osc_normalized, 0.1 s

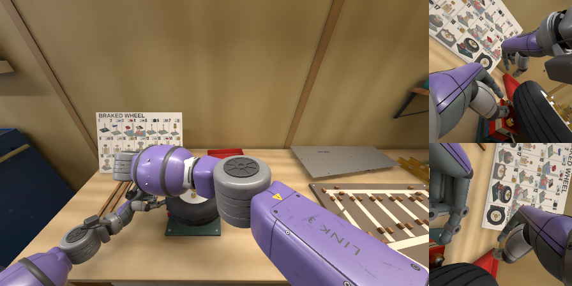R 582 162 948, 40 -66 -64, 75 63 -19, 8, tips 15 31 124, 15 63 125, 7 43 74, -10 41 66. L 474 182 911, 25 -95 -18, -97 -26 4, 10, tips 15 -29 124, 16 -65 126, 6 -43 74, -10 -40 66. Base. Head 0 34. Camera 165 1 1357, 82 0 -57, 0 -100 0

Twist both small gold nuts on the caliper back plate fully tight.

[0.000, 0.000, 0.000, 0.000, 0.000, 0.000, 0.84, 0.000, 0.000, 0.000, 0.000, 0.000, 0.000, 0.000, 0.000, 0.000, 0.000, 0.000, 0.000, -0.065, 0.007, 0.005, 0.008, -0.011, 0.097, 0.80, 0.000, 0.000, 0.000, 0.000, 0.000, 0.000, 0.000, 0.000, 0.000, 0.000, 0.000, 0.000, 0.000, 0.000, 0.000, 0.000, 0.000]
